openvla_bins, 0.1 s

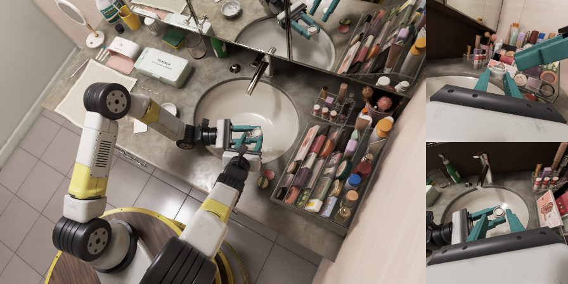R 129 -9 1069, 34 -53 78, 94 12 -33, 46. L 156 -26 1126, 97 -3 -25, -6 93 -36, 33. Camera 1937, -25 -36 -90

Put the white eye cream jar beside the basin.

130 124 131 132 128 129 106 128 128 128 128 128 128 0
